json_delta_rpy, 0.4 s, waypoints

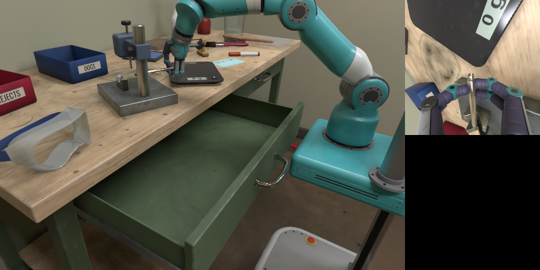R 605 190 230, 49 -12 -87, -81 32 -50, 5, tips 0 -11 107, 10 9 109, -10 9 109. Camera 40 867 502, 47 -73 -50, -84 -55 2

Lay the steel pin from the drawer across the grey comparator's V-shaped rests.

{"arm": {"position": {"x": 14.2, "y": 34.9, "z": -1.1}, "rotation": {"roll": -0.7, "pitch": 0.0, "yaw": -0.1}, "grip": 0.00, "thumb": {"thumb_x": 0.0, "thumb_y": 12.3, "thumb_z": -9.4}, "index": {"index_x": 0.0, "index_y": -11.7, "index_z": -6.6}, "middle": {"middle_x": 0.0, "middle_y": -13.0, "middle_z": -8.9}}}
